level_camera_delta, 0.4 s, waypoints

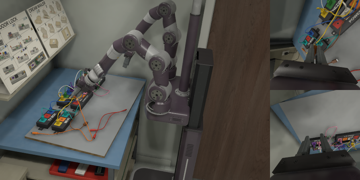R -11 867 1799, -24 97 7, -27 0 -96, 36. L -291 902 1438, -66 76 2, 74 64 20, 11. Base. Camera 1074, 3 51 86, 100 -6 0

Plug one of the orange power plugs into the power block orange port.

R500499499500500500500 L513500526480528505489 B500500500
